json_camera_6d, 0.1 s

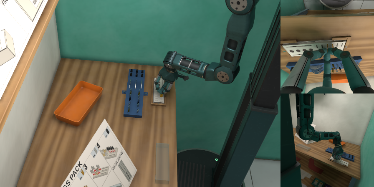R 107 -16 1815, -32 73 61, -52 40 -76, 0, tips 0 -8 153, 6 4 153, -5 3 151. Base. Camera 1292, 6 -71 -70
{"arm": {"position": [0.107, -0.016, 1.815], "rotation": [0.790, 0.561, -0.249, -0.521, 0.398, -0.756], "gripper": 0.000, "thumb": [0.000, -0.008, 0.153], "index": [0.006, 0.004, 0.153], "middle": [-0.005, 0.003, 0.151]}, "base": [0.000, 0.000, 0.000]}

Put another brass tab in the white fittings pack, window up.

{"arm": {"position": [0.107, -0.014, 1.816], "rotation": [0.790, 0.561, -0.248, -0.520, 0.398, -0.756], "gripper": 0.000, "thumb": [0.000, -0.003, 0.150], "index": [0.001, -0.002, 0.149], "middle": [-0.003, 0.002, 0.150]}, "base": [0.000, 0.000, 0.000]}
